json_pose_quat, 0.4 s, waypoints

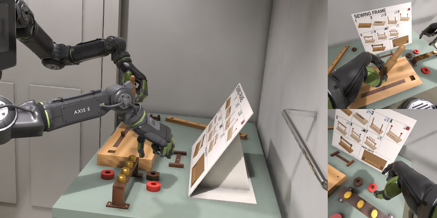R 593 -44 117, -6 36 -93, 99 17 1, 40, tips 15 9 125, 15 84 125, 6 43 75, -10 40 66, -21 39 59. L 452 286 189, -6 -49 -87, -100 -2 9, 17, tips 15 -32 123, 24 -63 125, 7 -65 125, -10 -43 56, -22 -42 51. Base. Camera 736 -1162 547, -11 96 -25, 99 13 7
{"right": {"position": [0.593, -0.044, 0.117], "rotation": [0.138, -0.633, -0.752, -0.120], "gripper": 0.040, "thumb": [0.015, 0.009, 0.125], "index": [0.015, 0.084, 0.125], "middle": [0.006, 0.043, 0.075], "ring": [-0.010, 0.040, 0.066], "little": [-0.021, 0.039, 0.059]}, "left": {"position": [0.452, 0.286, 0.189], "rotation": [0.206, 0.700, -0.667, 0.151], "gripper": 0.017, "thumb": [0.015, -0.032, 0.123], "index": [0.024, -0.063, 0.125], "middle": [0.007, -0.065, 0.125], "ring": [-0.010, -0.043, 0.056], "little": [-0.022, -0.042, 0.051]}, "base": [0.000, 0.000, 0.000]}

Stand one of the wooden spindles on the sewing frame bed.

{"right": {"position": [0.594, -0.044, 0.117], "gripper": 0.039, "index": [0.016, 0.084, 0.126], "little": [-0.021, 0.039, 0.060]}, "left": {"position": [0.437, 0.132, 0.175], "rotation": [0.350, 0.656, -0.609, 0.277], "gripper": 0.002, "thumb": [0.018, -0.052, 0.115], "index": [0.022, -0.052, 0.121], "middle": [0.006, -0.053, 0.120], "ring": [-0.011, -0.043, 0.056], "little": [-0.021, -0.041, 0.052]}}
